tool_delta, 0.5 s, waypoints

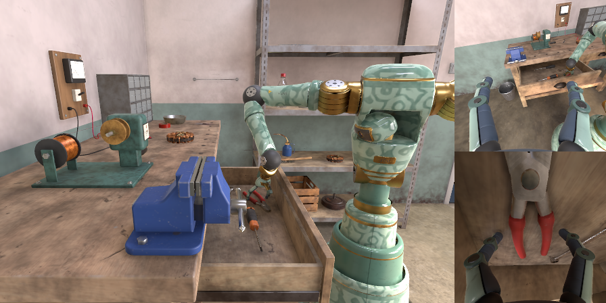R 114 425 896, -19 94 30, -94 -8 -34, 66, tips 0 -38 96, 0 39 97. L 523 10 512, -97 21 13, 17 17 97, 83, tips 0 50 96, 0 -49 97. Camera 1162, 0 27 96, 100 0 0

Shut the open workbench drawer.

R478506427512501507503t500498501i500501500 L500500500
